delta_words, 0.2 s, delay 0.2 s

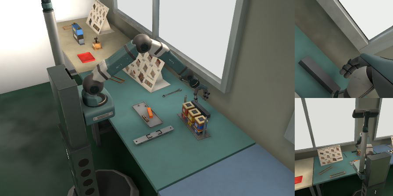R 338 1022 1392, 5 99 -12, 90 1 43, 43, tips 15 17 124, 24 75 125, 7 76 125. Base. Camera 1994, 0 59 81, 100 1 0

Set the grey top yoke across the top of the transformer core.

R right 16 down 50 away 37 tipaway 1 ccw 1 open 1t500500500i500501500m500500501 B500500500
